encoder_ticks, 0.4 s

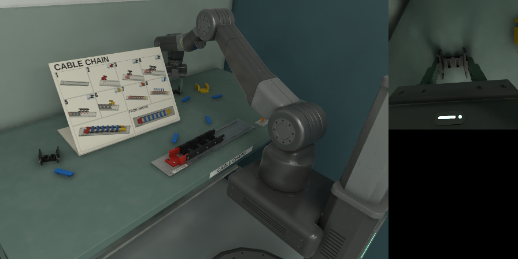R joints 5 71 35 0 74 32, 776 -127 21, 0 0 -100, -60 -80 0, 56. Torso joints 478. Base. Camera -262 686 593, 63 -59 -52, -65 -76 8
2104,2857,2448,2050,2886,2409,56,478,0,0,2048

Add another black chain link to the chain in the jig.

2101,2820,2461,2044,2910,2419,46,478,0,0,2048
